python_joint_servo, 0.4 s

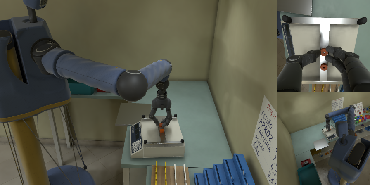R joints 104 70 -116 118 -77 -2 164, 602 -481 129, 0 0 -100, 89 -47 0, 12, tips 0 -19 176, 15 15 177, -15 15 177. Torso joints 747. Base. Camera -79 -1553 1048, 39 78 -49, 89 -45 -1
arm.servo_j([1.816, 1.228, -2.019, 2.055, -1.338, -0.035, 2.860])
arm.gripper.move(0.012)
arm.move_thumb(0.000, -0.019, 0.176)
arm.move_index(0.015, 0.015, 0.177)
arm.move_middle(-0.015, 0.015, 0.177)
torso.move(0.747)
base.move(0.000, 0.000, 0.000)

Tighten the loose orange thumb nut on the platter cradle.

arm.servo_j([1.816, 1.226, -2.019, 2.056, -1.340, -0.036, 2.829])
arm.gripper.move(0.011)
arm.move_index(0.015, 0.014, 0.177)
